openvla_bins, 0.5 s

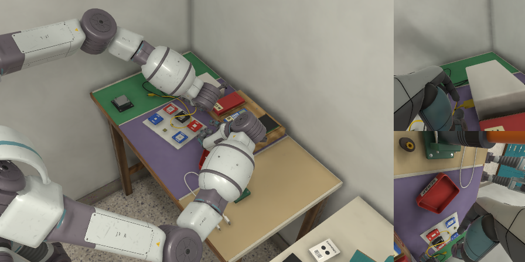R 39 -10 1502, -28 -44 85, -66 73 15, 13, tips 22 35 153, 23 82 155, 9 55 93. L -10 -111 1725, 10 43 90, 72 59 -36, 9, tips 24 -37 134, 26 -78 135, 9 -54 92. Base. Camera 1234, 1 -68 -74

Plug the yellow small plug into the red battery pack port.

128 128 128 128 128 128 27 128 128 128 128 128 128 128 128 128 125 123 114 128 128 128 16 128 128 128 128 128 128 128 128 129 128 128 128
